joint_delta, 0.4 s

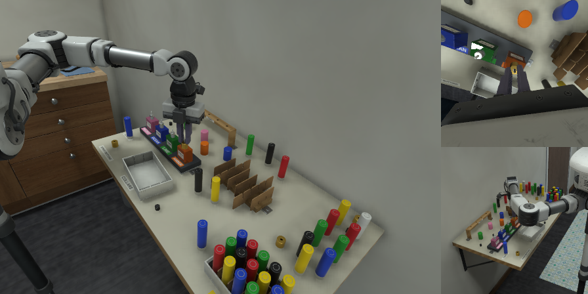R joints -80 95 88 120 85 89 90, 637 144 100, 1 0 -100, 76 -64 0, 12. Torso joints 650. Base. Camera 433 -481 521, 39 73 -56, 90 -43 7

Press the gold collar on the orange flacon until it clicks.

R499505495500490504500500 T499 B500500500
